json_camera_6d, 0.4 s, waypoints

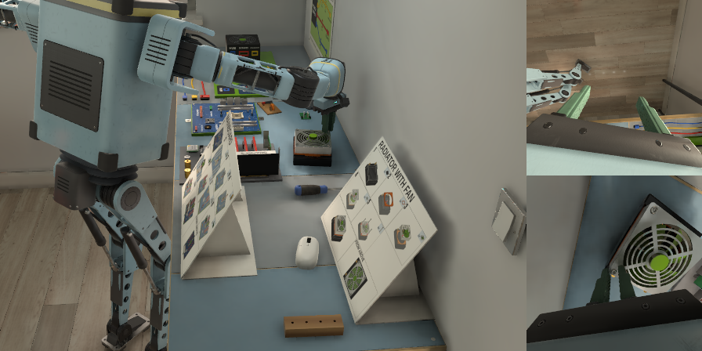R 221 -162 2066, -2 85 53, -76 33 -56, 15. L -640 -460 2158, -3 84 54, 20 -52 83, 82. Base. Camera 1021, 2 -85 -53
{"right": {"position": [0.221, -0.162, 2.066], "rotation": [0.649, 0.413, -0.639, -0.761, 0.327, -0.561], "gripper": 0.015}, "left": {"position": [-0.640, -0.460, 2.158], "rotation": [-0.979, -0.132, 0.153, 0.200, -0.520, 0.831], "gripper": 0.082}, "base": [0.000, 0.000, 0.000]}

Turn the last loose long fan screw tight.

{"right": {"position": [0.221, -0.163, 2.066], "rotation": [0.990, 0.092, -0.109, -0.141, 0.518, -0.844], "gripper": 0.015}, "left": {"position": [-0.640, -0.460, 2.158], "rotation": [-0.979, -0.132, 0.153, 0.200, -0.520, 0.831], "gripper": 0.082}, "base": [0.000, 0.000, 0.000]}
